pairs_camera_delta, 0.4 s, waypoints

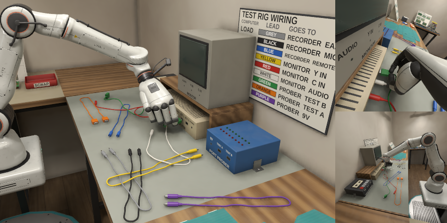R 18 53 1101, 29 86 42, 31 33 -89, 0, tips 22 52 155, 27 72 157, 9 63 92, -15 59 82, -31 58 75. Base. Camera 519, 0 -92 -40

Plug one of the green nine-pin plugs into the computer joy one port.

position x=+4 y=-1 z=+3 rotation rx=+0.0 ry=+0.2 rz=+0.1 grip=+1 thumb thumb_x=+3 thumb_y=+5 thumb_z=-2 index index_x=+1 index_y=-5 index_z=-3 middle middle_x=+0 middle_y=-1 middle_z=+4 ring ring_x=+0 ring_y=-1 ring_z=+3 little little_x=+1 little_y=+0 little_z=+3 | base forward=+0 left=+0 turn_left=+0.0
